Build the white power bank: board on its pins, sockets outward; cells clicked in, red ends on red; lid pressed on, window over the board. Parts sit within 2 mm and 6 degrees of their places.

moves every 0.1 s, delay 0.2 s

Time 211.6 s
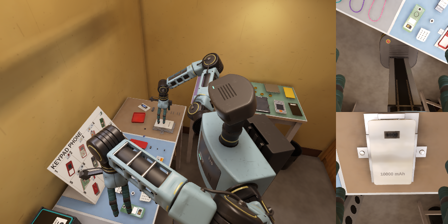C542 R490713483500600500525500597112t518434631i519566631m481566631r481434631e555619475 L462644320500600500479500598112t519566631i519434631m481434631r481566631e526597279

hold
hold
hold
hold
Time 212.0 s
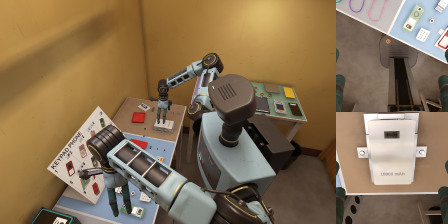C542 R490713483500600500525500597112t518434631i519566631m481566631r481434631e555619475 L462644320500600500479500598112t519566631i519434631m481434631r481566631e526597279

done
